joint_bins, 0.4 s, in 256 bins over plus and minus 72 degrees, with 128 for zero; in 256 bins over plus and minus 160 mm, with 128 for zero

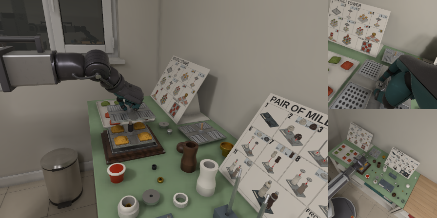R joints -15 91 80 26 -56 -2, 661 272 158, -16 40 -90, 95 31 -3, 2, tips 15 31 121, 16 65 123, 7 33 70, -8 28 64, -17 31 56. Torso joints 688. Base. Camera 744 -415 452, 6 92 -40, 100 -4 4

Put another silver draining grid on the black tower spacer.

128 122 126 128 134 128 0 128 128 128 128 128 128 128 128 128 128 128 128 128 128 128 128 128 128 128
